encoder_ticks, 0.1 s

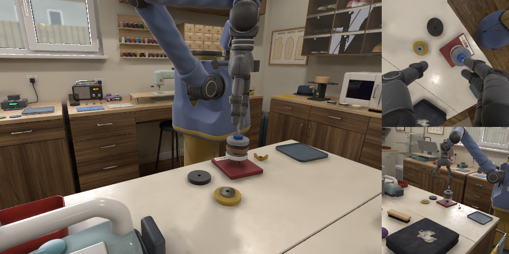R joints -1 134 4 109 -74 42 -2, 557 -600 1092, -1 1 -100, -49 87 1, 80, tips 0 -52 176, 15 51 178, -15 51 179. Torso joints 495. Base. Camera 920 -1145 1242, -69 67 -29, 69 72 1
2034,3576,2089,3293,1209,2527,2024,80,0,-52,176,15,51,178,-15,51,179,495,0,0,2048

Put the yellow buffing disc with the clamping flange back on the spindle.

2001,3552,2067,3270,1232,2485,2007,80,0,-52,176,15,51,178,-15,52,179,495,0,0,2048
